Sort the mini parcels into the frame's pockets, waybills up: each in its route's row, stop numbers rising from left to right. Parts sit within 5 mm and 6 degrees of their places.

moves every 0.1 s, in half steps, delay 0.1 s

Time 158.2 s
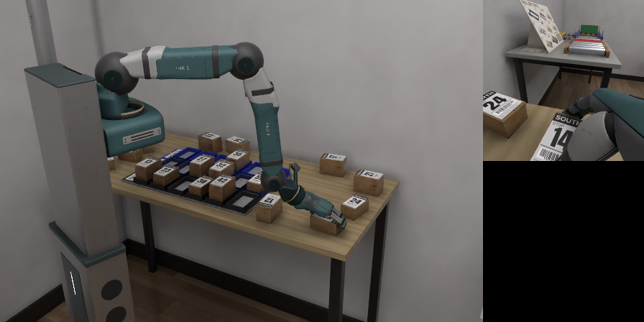C523 R558698597535580548578503438094t516490624i521599626m504600626e497570587

R504510505469470519500
R505508507462460523500
R505508507461454522500t493517503
R504508509460452519500
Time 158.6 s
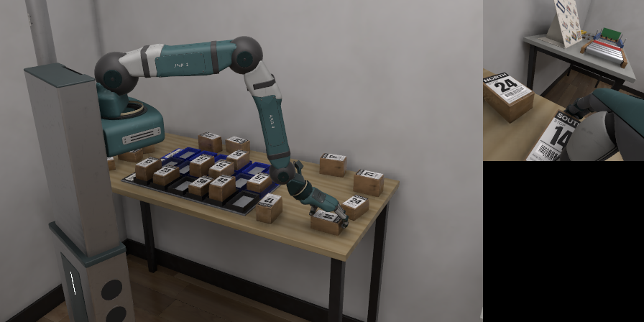C523 R559698597514593533591502458094t520490624i521600625m505599625e497566588

R501504507467460514500t491517503i500487502
R497500505482476508500
R497486505
R497460505
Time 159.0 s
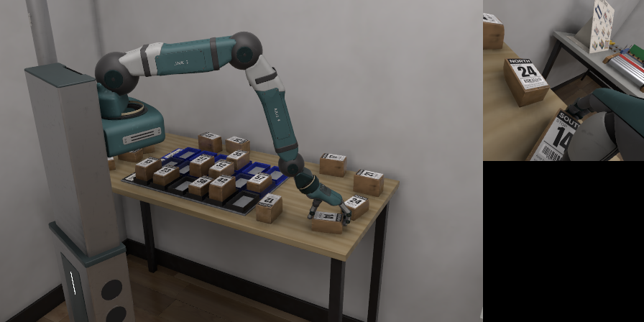C523 R558697597503598521597503475094t512491624i521599625m504600625e496563589

R490430510500496500500t501516503
R470406525500494500500
R451402544500492500500t504515503m500494500
R427422565503488499500
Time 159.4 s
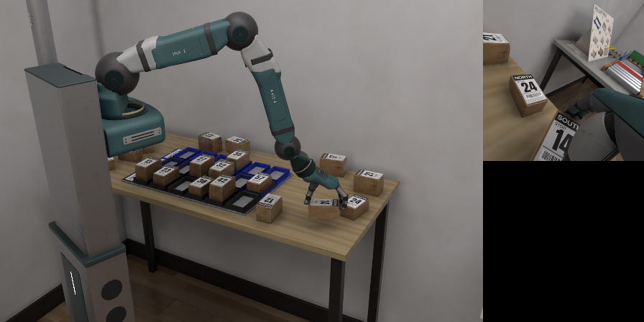C523 R553680602502598521598502479092t513492624i522598626m504599625e492546591

R412450580503484499500
R403474588502482501500
R399488591503480502500
R398496594504478500500
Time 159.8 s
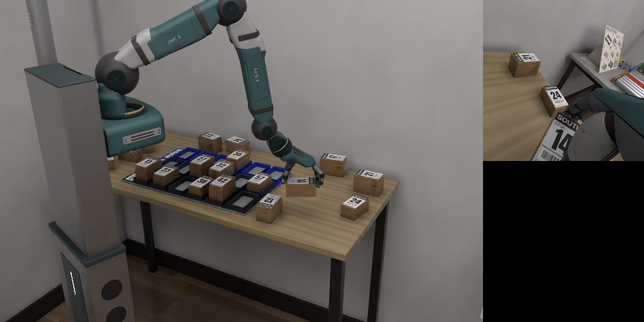C523 R534673618500597523600502491092t514492624i521598626m504599625e486536601

R398500594504476500500
R398502594503476502500
R397500596503474502500
R397500596504472500500t502515503
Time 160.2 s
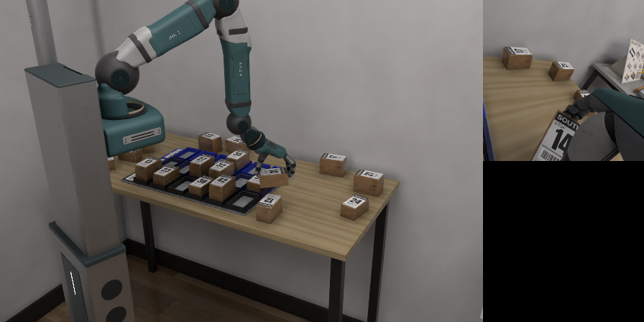C523 R513673636496597525600502508092t514492624i521598626m504599625e480534615

R397500596504470500500
R398500594503470502500
R398500594503468502500
R397500596503468502500
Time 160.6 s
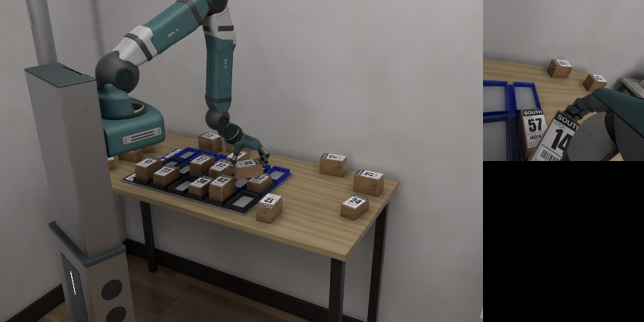C523 R492673655491596525596502529092t515492624i521598626m504599625e472534630

R395500595503466502500
R394500597503466502500
R395500595503466502500
R395500595503468502500
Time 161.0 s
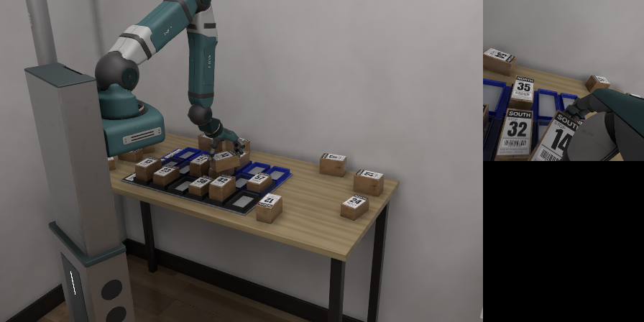C523 R472673673484596524586502551092t515492624i521598626m504599625e458535644

R394500597503468502500
R395500595503468504500
R393500594503470504500
R394500592503472504500
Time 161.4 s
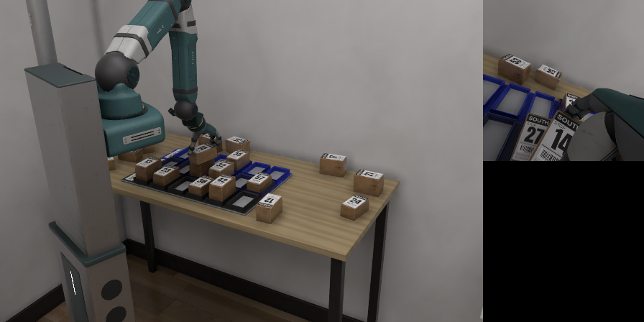C523 R451673691477595521573502569092t515492624i521598626m504599625e442535654

R394502592503472502500
R393508594503474502500
R398522590503476504500
R405542585503480504500
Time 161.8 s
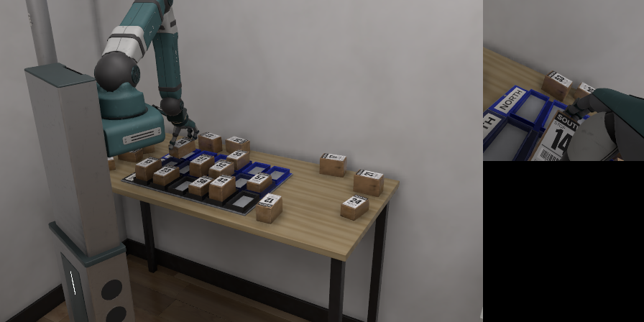C523 R430675710472594517559502581092t515492624i521598626m504599625e428539661

R421558568503484504500
R449566543502490501500
R475556520
R492530507502498501500
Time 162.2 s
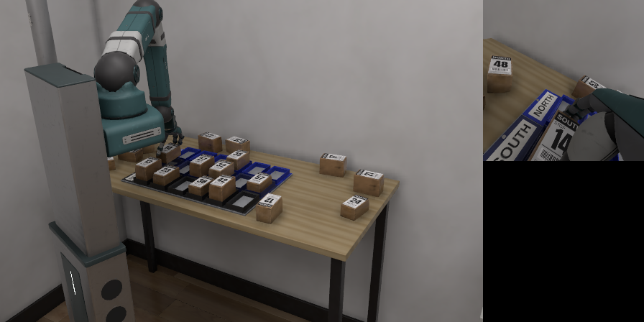C523 R418687719470594515552503586092t515492624i521598626m504599625e421552667

hold
hold
R503500499495502502500
R506504501492502502500t501514503i499489502m499494501
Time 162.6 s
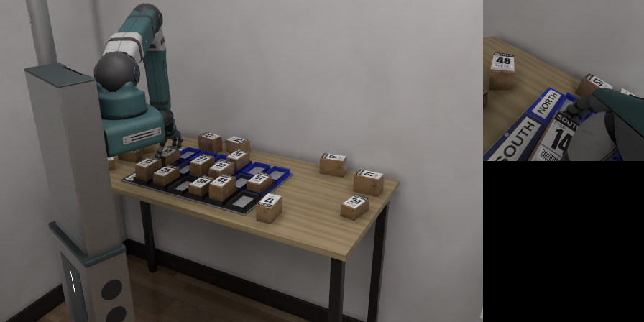C523 R418689719469594515552504585092t515492624i521598626m504599625e421553667

R506510501493502501500
R503520499
R500526500
R500526500t501511502i500492501m500497500
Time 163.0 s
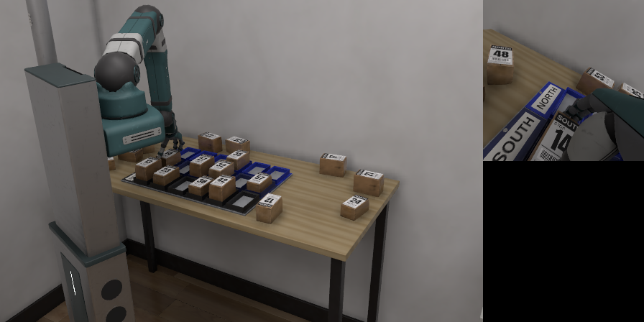C523 R419692720469594512552507585092t516491624i521598626m504598626e421556668

Rt500504501i500497500m500499500
Rt500499500i500501500m500501500
Rt500497499i500503500m500503500
R500498500t500496498i500505499m500505500
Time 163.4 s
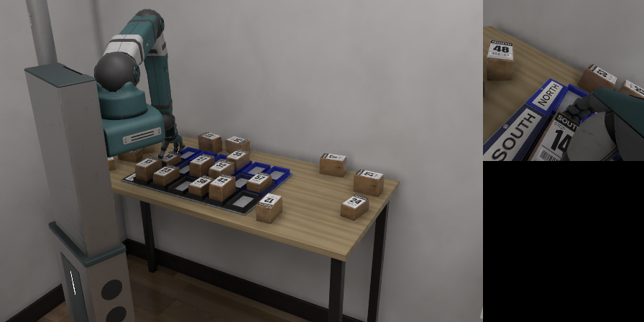C523 R419694720469594512552507585096t516489623i521600626m504600626e421558669

R500498500500500500500i500506499m500507500
Rt499499500
Ri500503499m501503499
hold
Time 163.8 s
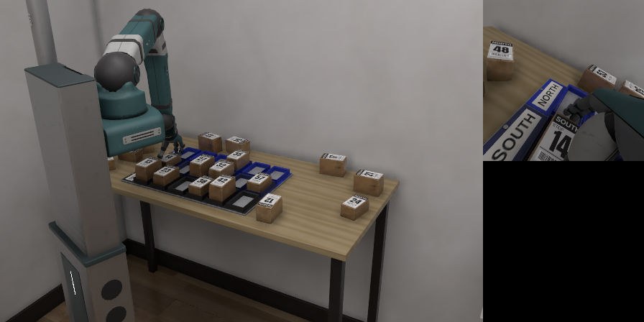C523 R419694720469594512552507585096t515486622i521606624m504606626e421557668

R500494500
R500472500
R493446501500498500500t500497498i500507496m500507496
R462434506500484496500t500492496
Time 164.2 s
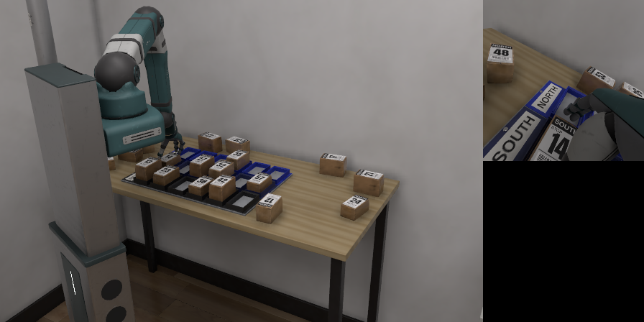C523 R418688720469594512552506585096t515486622i521608623m504608624e421552667

R425442511499470490500t500493496
R390462517497456485500t500496498
R372482521496450482500
R364494523498448483500
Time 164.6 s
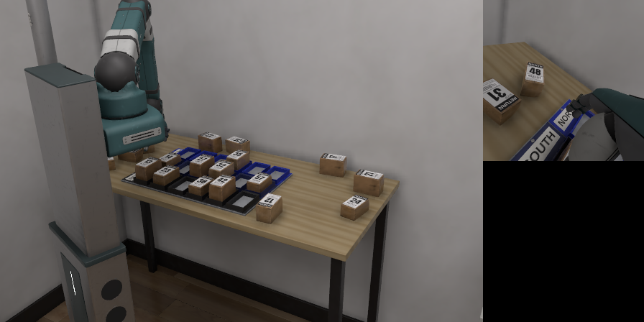C523 R399680723477597503527504596096t515480619i521613620m504614621e409545665

R361498519499448481500
R360502518501448482500
R360508518501448482500
R365524517503452483500
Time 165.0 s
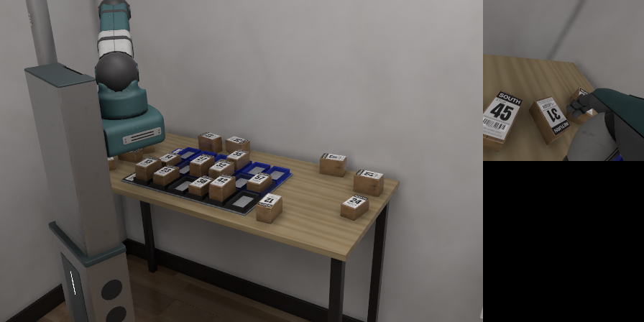C523 R372681727490599496490503599096t515480619i521613620m504614621e393548664

R378538515503456486500
R412550511503470490500
R450552504501484494500
R479536500501494498500
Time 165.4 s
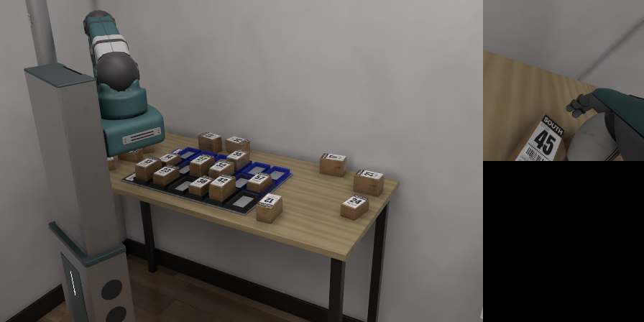C523 R354690729499600496468504595096t515480619i521613620m504614621e383560664

hold
hold
hold
R500502500
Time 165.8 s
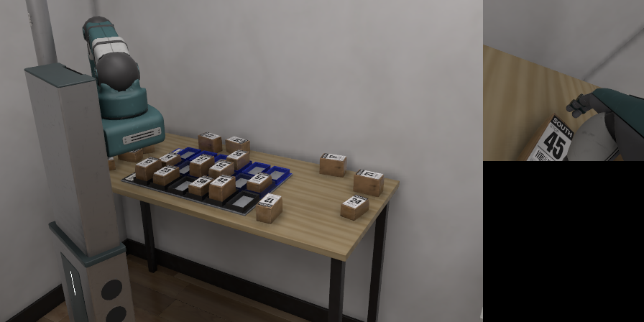C523 R353692729499600496467503594096t515480619i521613620m504614621e382561664

R500506500
R500508500t500505503i500496503m500495503
R498510499t500507504
R498512499t500507504i500493504m500495503
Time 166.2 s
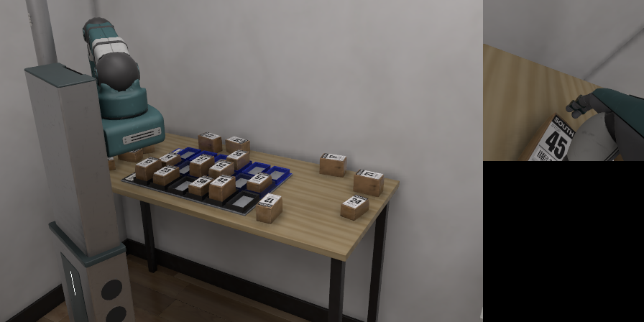C523 R353693729499600496467503594096t515483621i521611622m504610623e382563664

R500512500499502502500t500508503i500492503m500495502
R500512500i500493502m500495501
R500512500t500507502i500495501m500495501
R501512498t500506500i500502499m500494500
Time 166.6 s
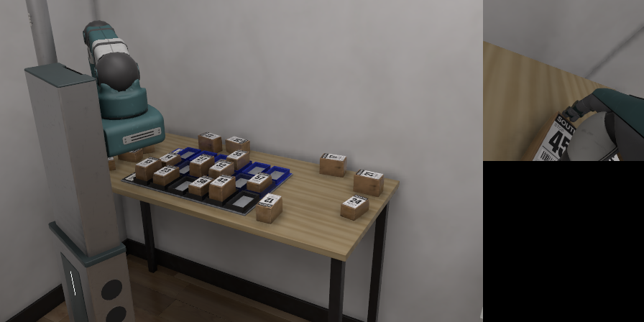C523 R353695729498600496468503595096t515490624i521600626m504604625e382565665

R501514498t500501500m500495500
R501516498m500495500
R500514500m500495500
Rm500495500
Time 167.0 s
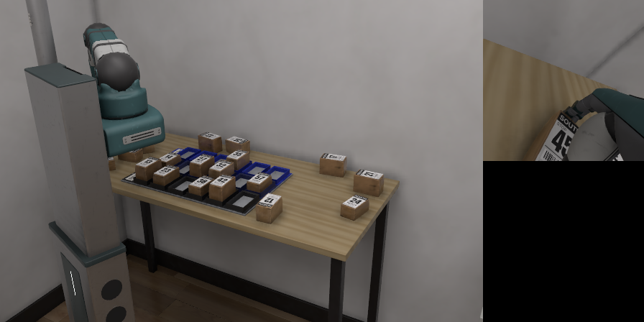C523 R353697729498600496468503595096t515488623i521602625m504598625e382567665

Rt500505501m499500500
Rt501513503i500498501m500499500
Rt501519504i500494502m500496501
Rt501522503i500491502m500494500
Rt500520503i500491502m500493500
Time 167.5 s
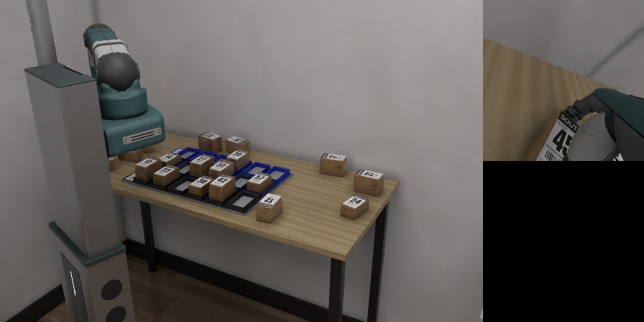C523 R353697729498600496468503595093t515491624i521601626m504598625e382567665

R503488499500500500500m500492500
R504458497
R519424495500502500500
R542400482501504498500
